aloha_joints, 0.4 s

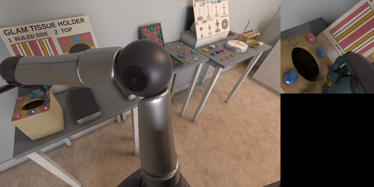R joints 3 20 43 88 -45 52 42, 551 226 153, 3 -13 -99, 98 17 0, 5, tips 18 33 106, 18 61 108, 7 44 65, -10 42 57, -22 42 52. Torso joints 490. Base. Camera 10 110 578, 59 -38 -71, -54 -84 0
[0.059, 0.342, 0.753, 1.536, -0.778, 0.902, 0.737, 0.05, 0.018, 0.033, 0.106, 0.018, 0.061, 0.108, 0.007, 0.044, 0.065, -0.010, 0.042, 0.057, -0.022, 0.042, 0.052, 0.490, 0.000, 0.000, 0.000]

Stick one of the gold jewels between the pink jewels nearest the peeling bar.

[0.076, 0.357, 0.781, 1.539, -0.804, 0.903, 0.755, 0.00, 0.018, 0.036, 0.104, 0.019, 0.057, 0.106, 0.007, 0.045, 0.065, -0.010, 0.042, 0.057, -0.022, 0.042, 0.052, 0.489, 0.000, 0.000, 0.000]
